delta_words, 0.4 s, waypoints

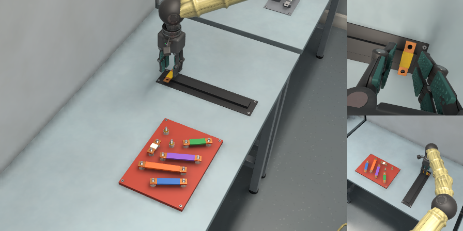R 27 1220 1418, 1 100 0, -88 1 48, 39. Base. Camera 1289, 2 72 70, 100 -3 0

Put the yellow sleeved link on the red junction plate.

R down 16 away 12 ccw 2 tipleft 1 B500500500
